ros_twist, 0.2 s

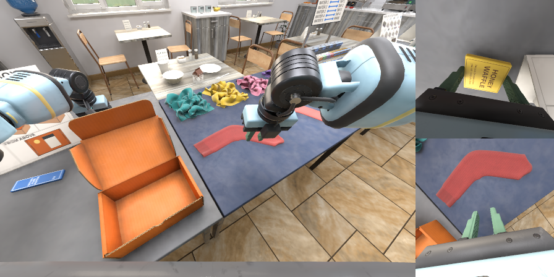R 495 -140 148, 28 1 -96, 4 -100 0, 26. L 690 468 39, 18 9 -98, -40 92 1, 84. Base. Head 0 48. Camera 211 0 455, 67 0 -74, 0 -100 0

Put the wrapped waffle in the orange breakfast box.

right_twist: {linear: {x: 0.000, y: 0.000, z: 0.000}, angular: {x: 0.00, y: 0.00, z: 0.00}}
right_gripper: {position: 0.026}
left_twist: {linear: {x: 0.001, y: 0.001, z: 0.100}, angular: {x: 0.00, y: 0.00, z: 0.00}}
left_gripper: {position: 0.081}
cmd_vel: {linear: {x: 0.000, y: 0.000}, angular: {z: 0.00}}
head: {pan: 0.00, tilt: 0.00}
